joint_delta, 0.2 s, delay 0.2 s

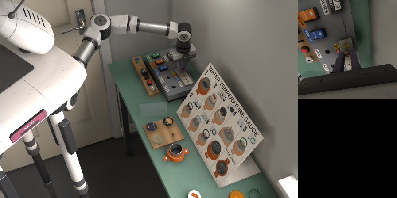R joints -23 102 102 79 76 81 -115, 817 -161 86, -1 0 -100, 87 -48 -1, 18. Torso joints 613. Base. Camera -347 -982 1514, 49 44 -76, 64 -77 -3

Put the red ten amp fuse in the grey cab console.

R496496500505503491499482 B500500500
